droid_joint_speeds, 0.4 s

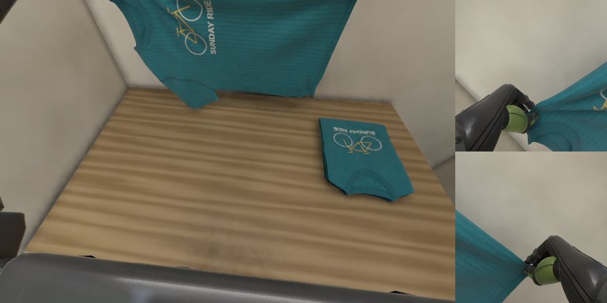R joints 112 40 -96 70 -120 43 -138, 732 -258 490, 57 0 -82, 82 5 57, 0, tips 15 39 124, 22 52 126, 2 48 124, -12 47 122, -28 49 110. L joints 105 46 -82 61 68 -43 22, 736 360 486, 55 0 -83, -83 1 -55, 0, tips 20 -43 123, 22 -58 127, 1 -51 125, -13 -47 121, -28 -49 109. Torso joints 469. Base. Head 6 54. Camera 98 8 627, 58 6 -82, 10 -100 0

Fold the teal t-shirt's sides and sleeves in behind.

[0.00, 0.26, -0.03, 0.49, -0.11, 0.18, 0.22, 1.00, 0.000, 0.000, 0.000, 0.000, 0.000, 0.000, 0.000, 0.000, 0.000, 0.000, 0.000, 0.000, 0.000, 0.000, 0.000, 0.01, 0.30, -0.13, 0.52, -0.11, -0.13, 0.30, 1.00, 0.000, 0.000, 0.000, 0.000, 0.000, 0.000, 0.000, 0.000, 0.000, 0.000, 0.000, 0.000, 0.000, 0.000, 0.000, 0.000, 0.000, 0.000, 0.000, 0.00, 0.00]
